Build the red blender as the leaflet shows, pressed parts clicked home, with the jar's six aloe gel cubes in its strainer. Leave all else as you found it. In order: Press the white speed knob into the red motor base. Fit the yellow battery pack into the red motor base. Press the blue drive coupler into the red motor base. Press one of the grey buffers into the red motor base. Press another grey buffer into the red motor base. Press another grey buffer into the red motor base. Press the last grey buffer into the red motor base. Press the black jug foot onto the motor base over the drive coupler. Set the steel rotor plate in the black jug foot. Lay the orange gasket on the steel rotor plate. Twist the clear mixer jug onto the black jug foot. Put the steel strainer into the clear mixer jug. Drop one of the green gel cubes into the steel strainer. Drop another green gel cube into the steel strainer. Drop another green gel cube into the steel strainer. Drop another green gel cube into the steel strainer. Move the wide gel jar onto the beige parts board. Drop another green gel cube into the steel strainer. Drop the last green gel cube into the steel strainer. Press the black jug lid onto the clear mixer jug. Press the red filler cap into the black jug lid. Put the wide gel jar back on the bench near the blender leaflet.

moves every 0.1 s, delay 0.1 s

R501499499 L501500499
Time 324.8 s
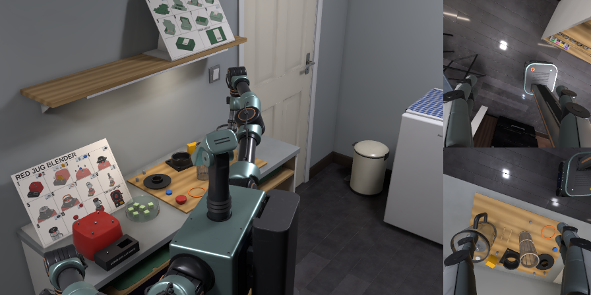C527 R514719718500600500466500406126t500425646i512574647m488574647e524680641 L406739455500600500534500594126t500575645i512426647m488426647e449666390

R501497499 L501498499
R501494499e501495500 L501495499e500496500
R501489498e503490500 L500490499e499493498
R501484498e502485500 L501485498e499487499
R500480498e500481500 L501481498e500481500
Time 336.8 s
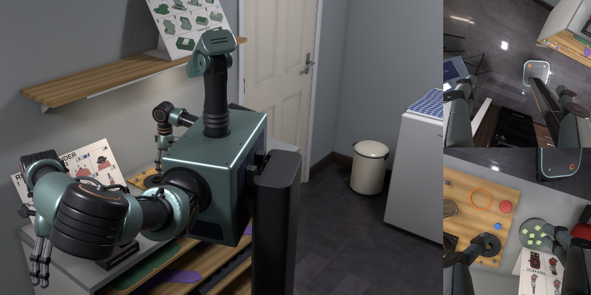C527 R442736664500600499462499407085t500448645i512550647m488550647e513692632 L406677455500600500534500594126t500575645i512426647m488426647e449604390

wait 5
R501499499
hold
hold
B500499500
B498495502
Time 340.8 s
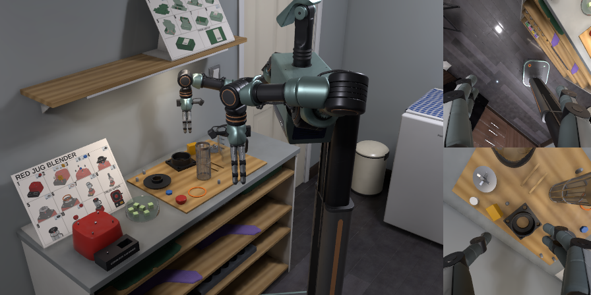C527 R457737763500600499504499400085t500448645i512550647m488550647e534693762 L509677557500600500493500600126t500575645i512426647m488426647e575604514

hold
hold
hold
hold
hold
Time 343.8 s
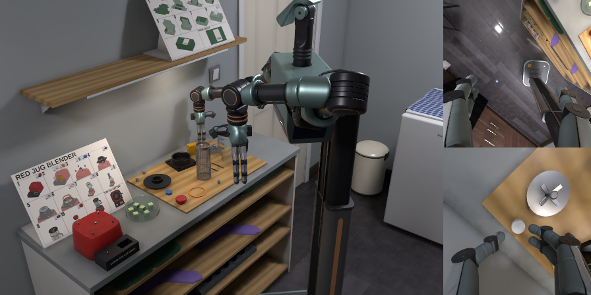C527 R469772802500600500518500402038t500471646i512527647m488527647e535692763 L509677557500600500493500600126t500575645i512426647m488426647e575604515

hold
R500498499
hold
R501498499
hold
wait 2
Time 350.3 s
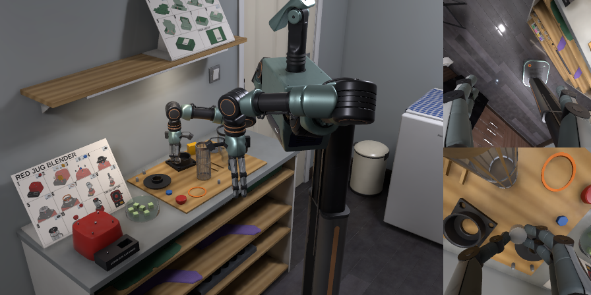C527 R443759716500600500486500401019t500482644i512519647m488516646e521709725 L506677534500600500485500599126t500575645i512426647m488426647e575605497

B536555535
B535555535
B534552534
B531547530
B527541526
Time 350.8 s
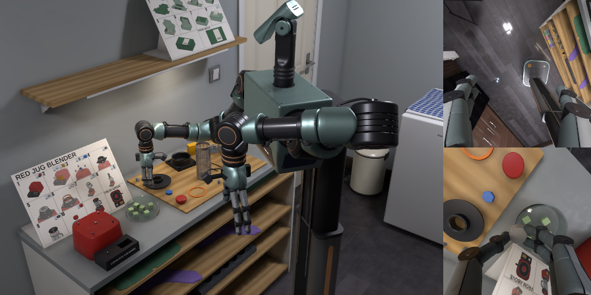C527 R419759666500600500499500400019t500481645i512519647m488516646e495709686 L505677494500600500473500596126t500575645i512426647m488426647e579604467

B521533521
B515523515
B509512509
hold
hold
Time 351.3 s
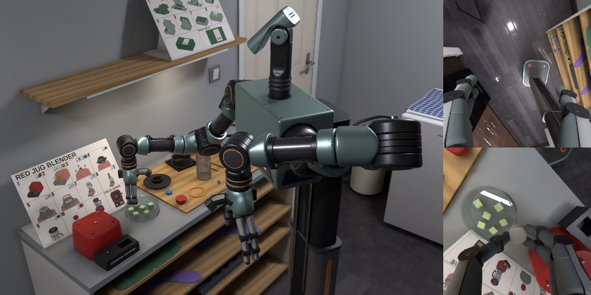C527 R409759637500600501506501400019t500481645i512519647m488516646e484709664 L507678471500600501466500594126t500575645i512426647m488426647e582604450

hold
hold
hold
hold
hold
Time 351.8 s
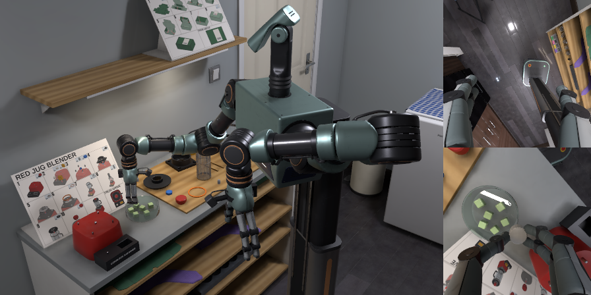C527 R409759639500600500506500400019t500481645i512519647m488516646e483709663 L507677473500600500466500594126t500575645i512426647m488426647e582604451

hold
hold
hold
R498495490500502500500
R495491477500504500500
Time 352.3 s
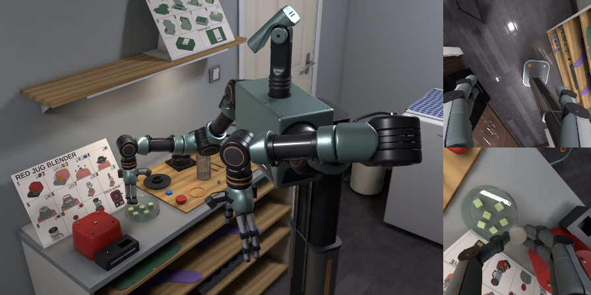C527 R409759638500600500505500400019t500481645i512519647m488516646e483710662 L507677473500600500466500594126t500575645i512426647m488426647e582604450

R491488462500507500500
R488487452500509500500
R487489448500510500500
R488491448500511500500
R488495447500511500500
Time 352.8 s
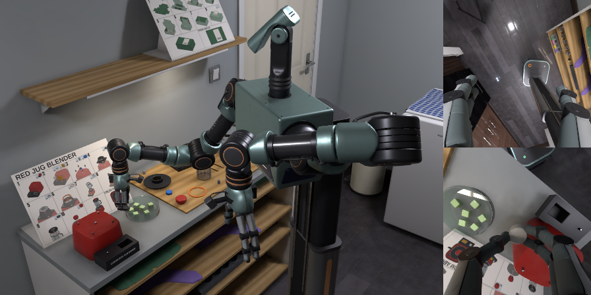C527 R403754616500600500490500400019t500481645i512519647m488516646e475714637 L507677473500600500466500594126t500575645i512426647m488426647e582604451

R487500446500511500500
R487506446500510501500t500526488i500474488
R487510448500510501500
R489516454500509500500t500528487i500473487m500479491
R491521463500508500500t500531483i500470485m500476489
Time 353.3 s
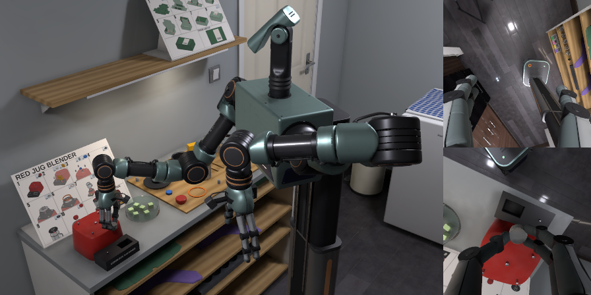C527 R397755590500600500473500404019t500481645i512519646m488516646e471711615 L507677473500600500466500594126t500575645i512426647m488426647e582604451

R495522478500505501500t500535480i500468483m500473487
R498518491t500536479i500467482m500472486
R500510499
Rt500532483i500470485m500476489
Rt500526487i500475488m500481491
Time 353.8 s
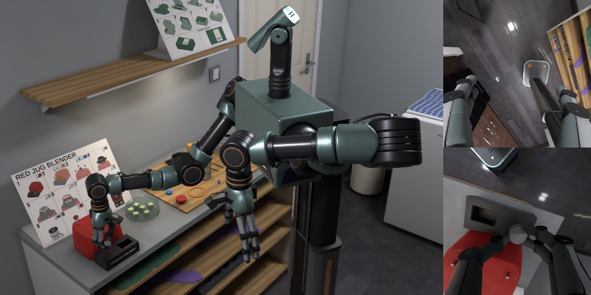C527 R394765578500600501466501406019t500481645i512518646m488515646e468708606 L507677473500600500466500594126t500575645i512426647m488426647e582604450

Rt500526488m500481492
hold
hold
hold
hold
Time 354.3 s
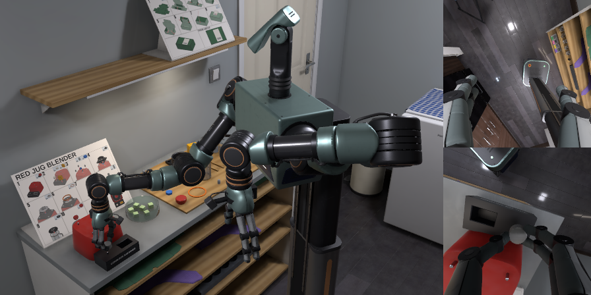C527 R394765578500600500466500406019t500481645i512518646m488515646e468708607 L507677473500600500466500594126t500575645i512426647m488426647e582604450

hold
R500504501
R500509501499500500500
R500511501
R500511501
R500511501
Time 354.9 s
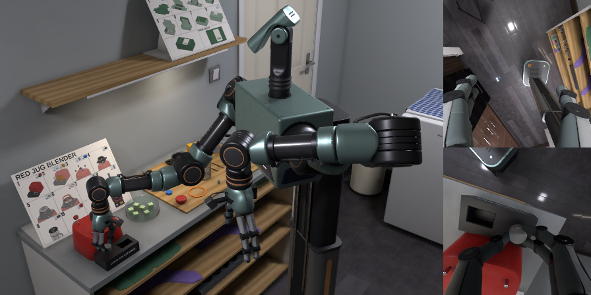C527 R394769578500600500466500406019t500481645i512518646m488515646e468708607 L507677473500600500466500594126t500575645i512426647m488426647e582604450

R501509501
R502505501
hold
Rt500530484i500473487m500479490
hold
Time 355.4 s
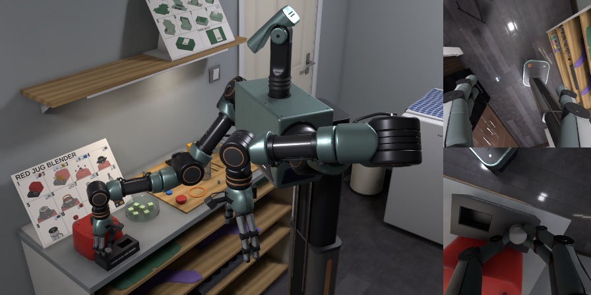C527 R394772578500600500466500406019t500481645i512518646m488515646e468707607 L507677473500600500466500594126t500575645i512426647m488426647e582604450

R501500501t500529485i500477491
R501503501t500530484i500476490
R501506501t500532482i500474488m500477489
R501508501t500535479i500471486m500474487
R501511501t500538476i500468484m500471485
R501513501t500540474i500466483m500470484
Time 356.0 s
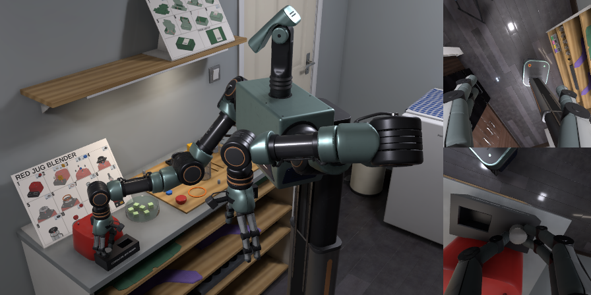C527 R394773578500600499466499406018t500481644i512518646m488515645e468707607 L508677473500600500466500594126t500575645i512426647m488426647e582604450

R501515501
R502518501
R502519501
hold
hold
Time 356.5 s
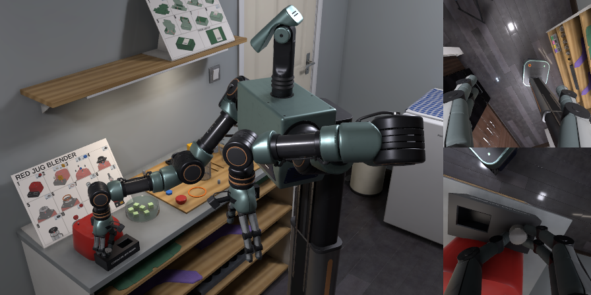C527 R393774579499600499466499406018t500482644i512518645m488514645e467706607 L509677473500600500466500594126t500575645i512426647m488426647e582604450

hold
R503511502t500522490i500482494m500484494
R503504502t500500501i500499500m500499500
R502503502t500498500i500501500m500501500
R503502502t500498500i500502500m500502500
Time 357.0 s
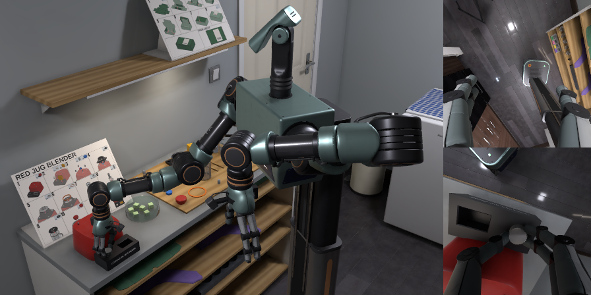C527 R393773578500600499466499406021t500480644i512520646m488516645e467707607 L507678472500600500466500594126t500575645i512426647m488426647e582604451

R503496502t500497500i500503500m500503500
R503489502t500498500
R502489501
Rt500501500m500500499
hold
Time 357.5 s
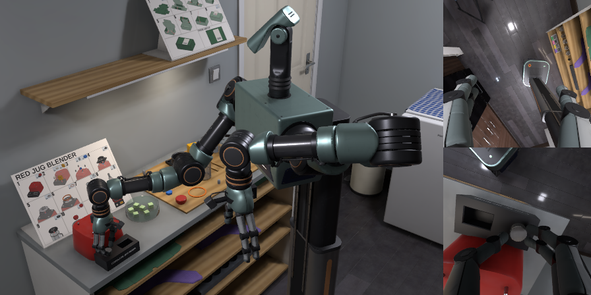C527 R394770579500600500466500406027t500477644i512523646m488519645e468708607 L507677473500600500466500594126t500575645i512426647m488426647e582604450

hold
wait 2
R500499502t500499500i500501500m500503501
Rt500497500m500504501
R500499502t500497501i500502500m500505501
Rt500497501i500501501
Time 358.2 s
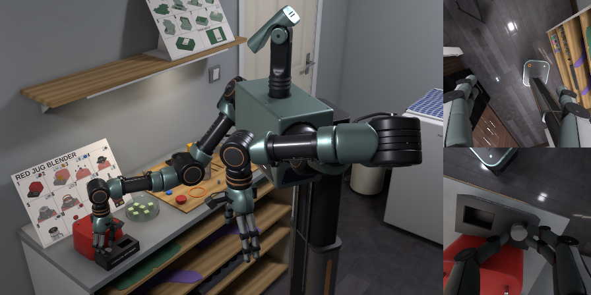C527 R394770579500600500466500406029t500476644i512523646m488522646e468708607 L507677473500600500466500594126t500575645i512426647m488426647e582604450

Ri500501501m500502501
hold
R501494501t500491500i500509500m500509500
R501484501t500485500i500514500m500514500
R502471504500501500500m500513500
R503460510
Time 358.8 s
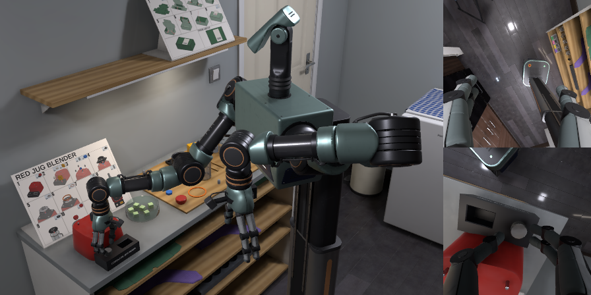C527 R394766579500600500466500406052t500465645i512534647m488534647e468708608 L507677473500600500466500594126t500575645i512426647m488426647e582604450

R506461522500502500500
R509474536500504499500
R511487548500506499500
R512496552500506500500
R513500552500506500500
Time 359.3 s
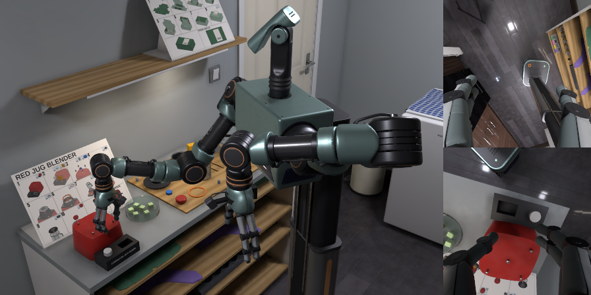C527 R397752593500600500460500408062t500460645i512538647m488539647e470712618 L507677472500600500466500594126t500575645i512426647m488426647e582604450

R513501553500506499500
R513503552500506499500
R513506552500506500500
R512509548500506500500
R511510544500505500500
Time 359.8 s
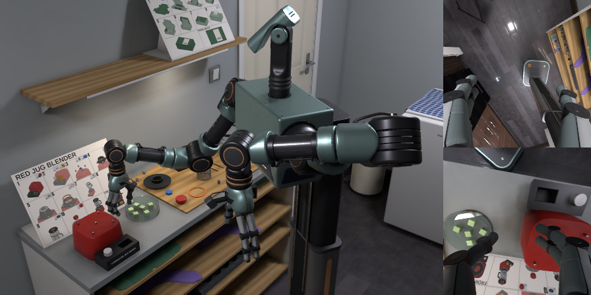C527 R403754623500600500450500414062t500460645i512538647m488539647e478713649 L507677473500600500466500594126t500575645i512426647m488426647e582604450

R509510536500504500500
R507508526500503500500
R505505515
hold
hold
